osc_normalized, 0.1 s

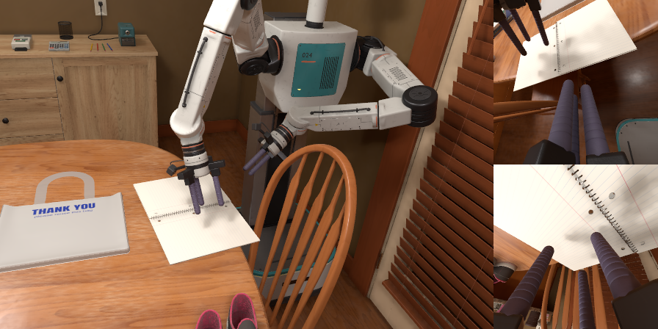R 440 -494 819, 35 16 -92, -92 -11 -37, 70. L 293 -309 831, 21 -78 -59, -97 -10 -21, 16. Camera 1391 -787 1534, -80 34 -50, 35 93 8

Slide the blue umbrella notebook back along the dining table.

[0.127, 0.007, -0.040, -0.041, 0.012, -0.017, -0.20, 0.000, 0.000, 0.000, 0.000, 0.000, 0.000, 0.73]
